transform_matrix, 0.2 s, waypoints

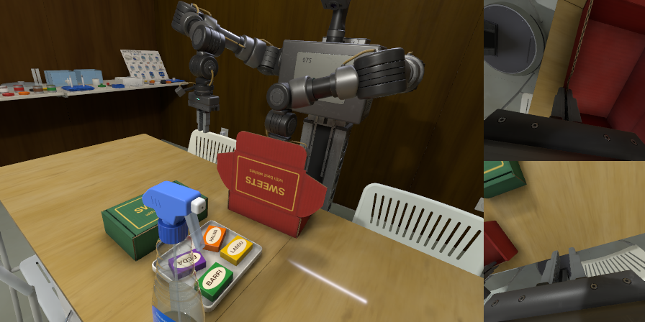R 483 -271 181, 0 0 -100, -12 -99 0, 18. L 463 19 54, 0 0 -100, 100 7 0, 2. Base. Camera 1117 323 457, -76 -50 -42, -58 81 7
right matrix: 0.993 -0.116 0.000 0.483 -0.116 -0.993 -0.002 -0.271 0.000 0.002 -1.000 0.181; gripper: 0.018
left matrix: -0.073 0.997 0.003 0.463 0.997 0.073 0.001 0.019 0.001 0.003 -1.000 0.054; gripper: 0.002
base: 0.000 0.000 0.000

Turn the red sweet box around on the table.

right matrix: 0.993 -0.116 0.000 0.483 -0.116 -0.993 -0.001 -0.271 0.000 0.001 -1.000 0.181
left matrix: -0.072 0.997 0.006 0.463 0.997 0.072 0.001 0.018 0.000 0.006 -1.000 0.054; gripper: 0.000
base: 0.000 0.000 -0.038
